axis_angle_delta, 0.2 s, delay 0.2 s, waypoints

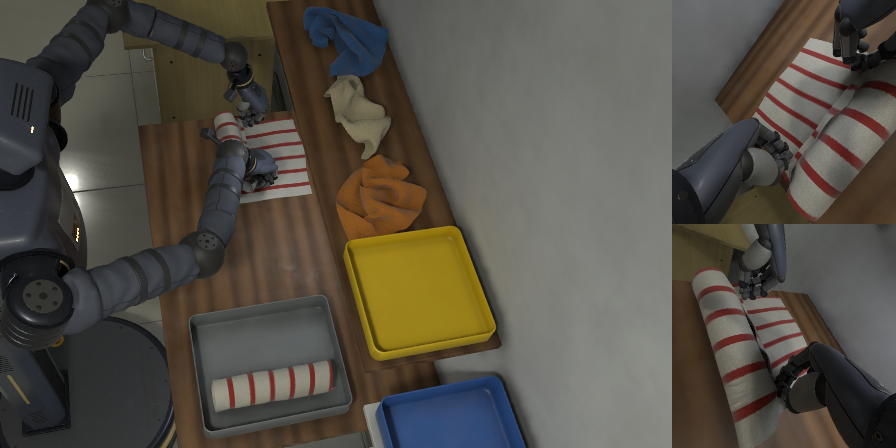R 527 254 901, -5 -3 -100, 81 58 -6, 0, tips 16 43 122, 20 57 125, 5 57 125, -12 53 122, -27 55 109. L 536 450 900, -32 10 -94, -90 29 34, 0, tips 14 -50 119, 21 -56 125, 4 -55 124, -12 -53 122, -27 -55 109. Base. Camera 297 -816 2424, 23 50 -84, 97 -23 12

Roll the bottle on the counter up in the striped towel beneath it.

right position: 0.2 0.0 -0.6; rotation: 0.00 -0.84 -0.55 0.1; thumb: 0.1 1.3 -0.6; index: 0.0 -1.0 -0.4; middle: 0.0 -0.4 -0.2; little: 0.0 0.1 0.0
left position: 0.1 0.1 -0.6; rotation: -0.21 -0.98 -0.02 0.6; thumb: 0.3 -0.6 -0.3; index: 0.0 0.9 -0.3; middle: 0.0 0.2 -0.1; ring: 0.0 -0.1 0.0; little: 0.0 0.0 0.0
base: 0.0 0.0 0.0
